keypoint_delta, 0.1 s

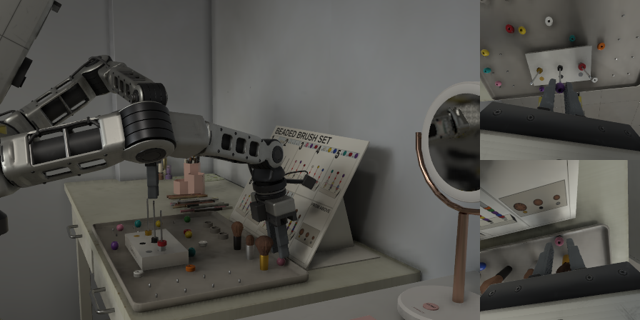R 82 355 1035, 16 99 7, 40 0 -92, 26. L -193 247 1108, 0 100 0, 7 0 -100, 17. Base. Camera 1147, 0 16 99, 100 0 0

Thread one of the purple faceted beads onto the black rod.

R501506501 L500502499499500505500500493 B500500500
